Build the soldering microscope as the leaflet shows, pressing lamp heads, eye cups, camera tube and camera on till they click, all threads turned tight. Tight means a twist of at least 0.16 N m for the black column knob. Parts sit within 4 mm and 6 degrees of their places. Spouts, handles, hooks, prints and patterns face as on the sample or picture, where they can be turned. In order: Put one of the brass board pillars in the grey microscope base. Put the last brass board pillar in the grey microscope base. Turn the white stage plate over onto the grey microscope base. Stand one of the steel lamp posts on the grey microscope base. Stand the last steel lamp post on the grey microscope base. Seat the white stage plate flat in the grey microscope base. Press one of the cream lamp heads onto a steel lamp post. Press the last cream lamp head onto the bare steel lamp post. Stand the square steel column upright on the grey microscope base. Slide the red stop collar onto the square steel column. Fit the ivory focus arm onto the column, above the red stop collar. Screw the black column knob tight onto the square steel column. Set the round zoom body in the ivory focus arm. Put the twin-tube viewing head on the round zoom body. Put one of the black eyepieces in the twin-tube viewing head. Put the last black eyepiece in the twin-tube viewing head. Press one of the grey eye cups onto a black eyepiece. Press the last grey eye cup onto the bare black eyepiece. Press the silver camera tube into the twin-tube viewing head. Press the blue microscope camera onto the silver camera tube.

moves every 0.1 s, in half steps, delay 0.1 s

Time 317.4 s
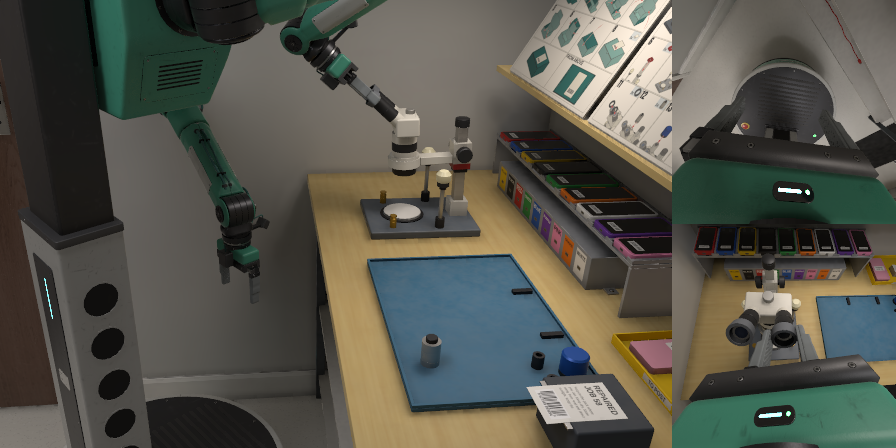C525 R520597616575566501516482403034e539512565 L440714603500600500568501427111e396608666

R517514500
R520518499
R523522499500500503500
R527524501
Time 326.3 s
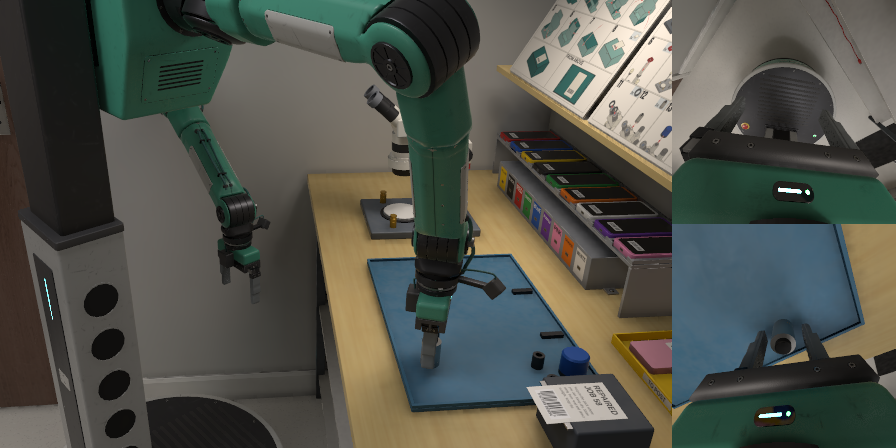C525 R538668481500600501475501403052e519532438 L441714603499600500568501427111e396608666

R499498501500500500460
R497498500500500500460
hold
hold
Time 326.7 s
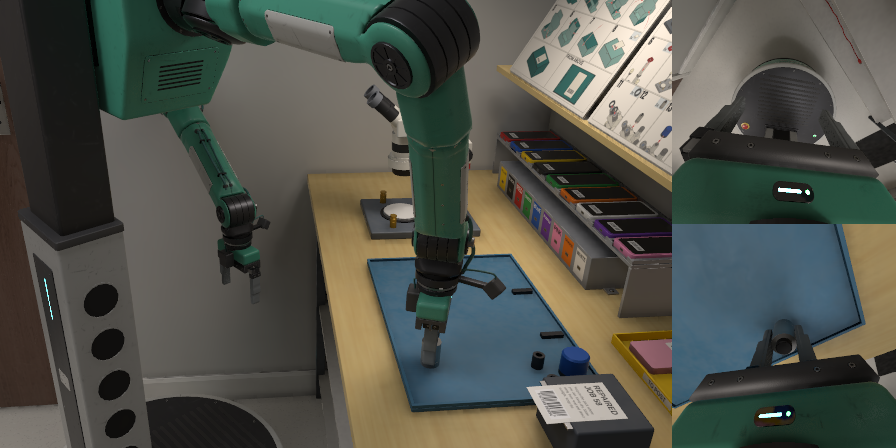C525 R539668481500600501475501403031e520532438 L441714603499600500568501427111e396608666

hold
R497476500
R497454506
R496440527
R497432552
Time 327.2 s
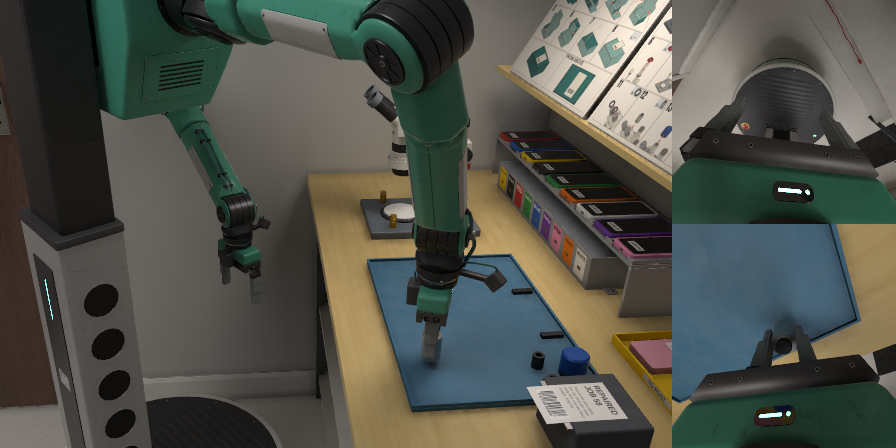C525 R539663481500600501475501403031e516530436 L441714603499600500568501427111e396608666

R499430579
R498432598
R499434606500500497500
R497436608
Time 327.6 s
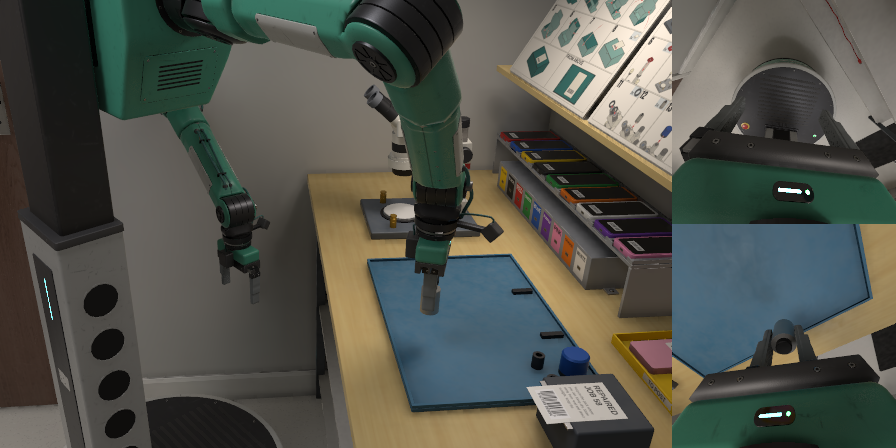C525 R539649497501600501475501403031e515528434 L441714603499600500568501427111e396608666

R497438608501502499500
R496438609
R497438610
R497438610500500497500
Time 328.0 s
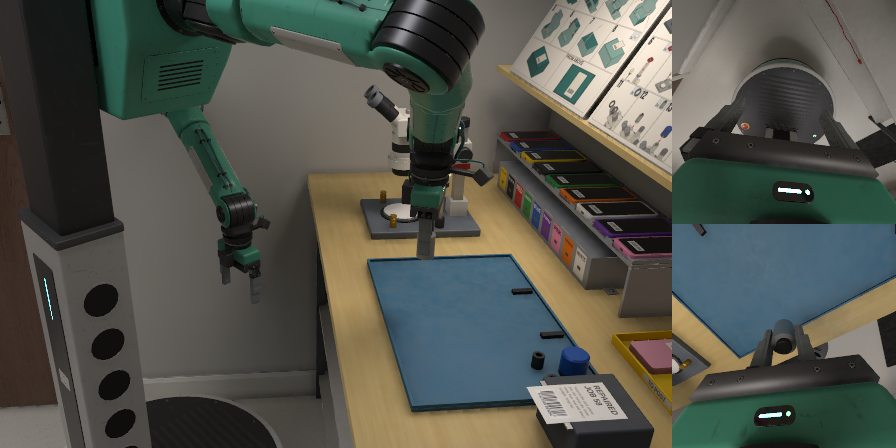C525 R539635521502600501474502403031e523533441 L441714603499600500568501427111e396608666

R499438609
R497438610501502499500e561514578
R497438610501502499500e562506589
R497438608e558502590
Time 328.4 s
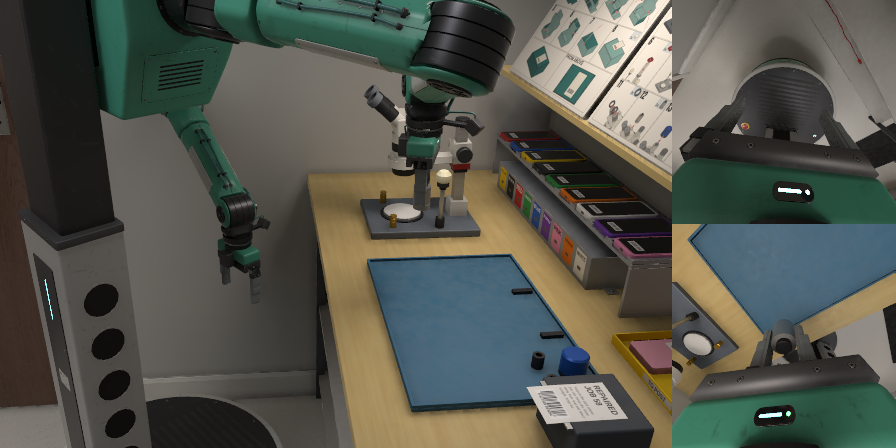C525 R539622544503600501474502404031e536537456 L441714603499600500568501427111e396608666

R497440610501500499500e554502600
R497442610e548498606
R496440612501502499500e543494609
R496440612e537486609
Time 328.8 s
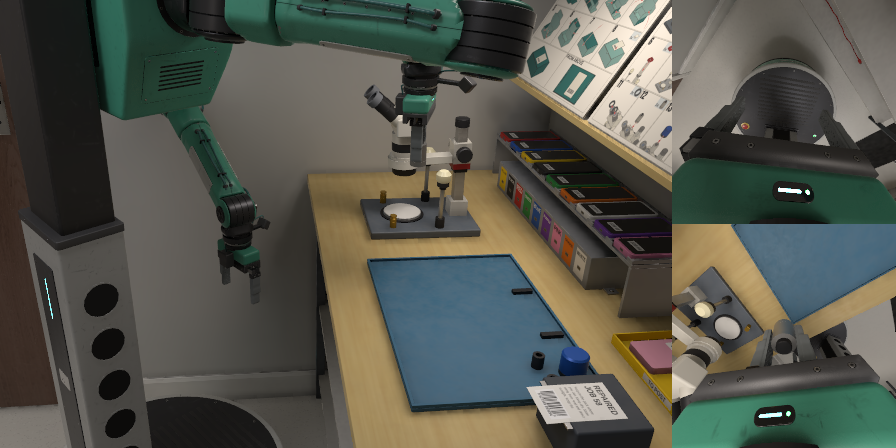C525 R539609568504600501473502404031e547537477 L441714603499600500568501427111e396608666

R497444610
R497444610500500497500
R497446613
R497452613
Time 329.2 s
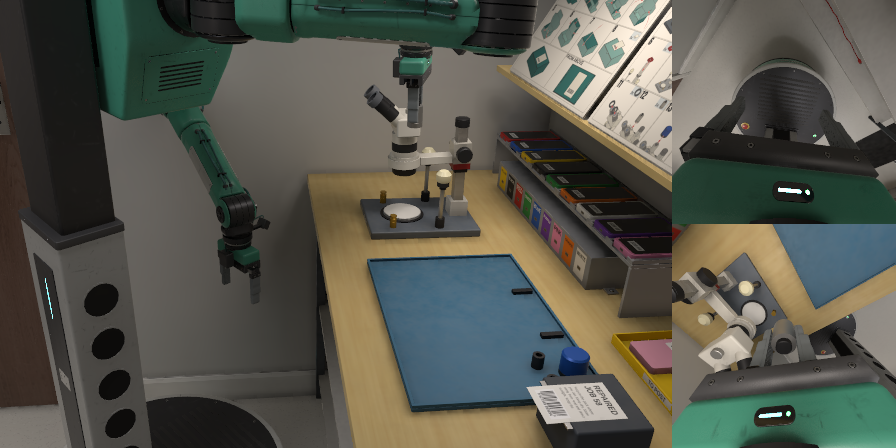C525 R539597593505600501472502404031e554534501 L441714603499600500568501427111e396608666

R497462610501500499500e502486612
R499472603503500497500e494486602
R498498581e492498581
R500524552
